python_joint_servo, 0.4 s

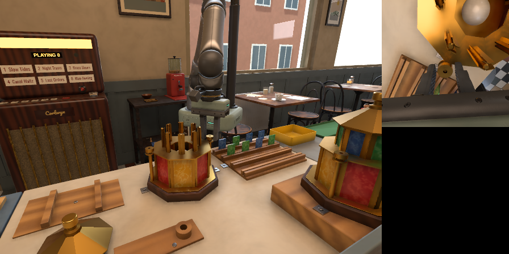R joints -43 32 -18 101 12 49 -159, 496 255 129, 0 0 -100, -3 -100 0, 31. Torso joints 536. Base. Camera 1059 485 362, -84 -45 -32, -46 89 -2
arm.servo_j([-0.743, 0.564, -0.309, 1.755, 0.218, 0.861, -2.778])
arm.gripper.move(0.031)
torso.move(0.536)
base.move(0.000, 0.000, 0.000)

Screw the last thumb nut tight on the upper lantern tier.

arm.servo_j([-0.745, 0.564, -0.310, 1.756, 0.217, 0.859, -2.775])
arm.gripper.move(0.004)
